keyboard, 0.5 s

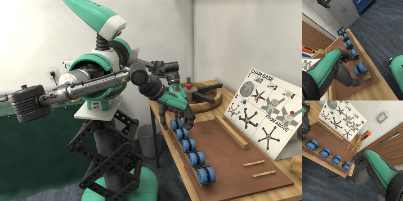R 45 373 612, -1 100 0, 98 1 18, 49, tips 15 15 124, 21 79 125, 4 79 125, -13 80 122, -28 81 109. L 71 502 941, -1 100 7, -17 -7 98, 76, tips 15 -1 124, 21 -92 125, 4 -92 125, -13 -92 122, -27 -90 109. Base. Camera 637, -4 41 91, 100 9 0

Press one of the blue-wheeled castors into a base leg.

L> a2 f11 s6 q1
